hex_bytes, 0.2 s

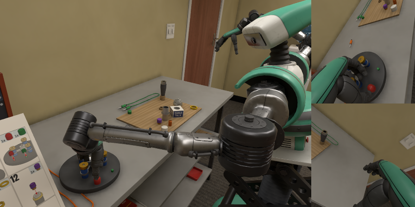R 422 195 1252, 0 100 0, -82 0 58, 96, tips 15 -12 123, 21 106 124, 4 106 125, -13 107 122, -28 104 102. L -152 431 490, 1 100 0, 20 0 -98, 34, tips 14 -20 124, 24 -69 125, 6 -70 125, -10 -41 58, -22 -41 52. Base. Camera 496, 2 40 92, 100 -4 0

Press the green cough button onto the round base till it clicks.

80080080080080080000080080080080080080080080080080080080080080080086C6A86D280080080090B8057E37FE8008008008008008008027FB7F180B80181B800800800
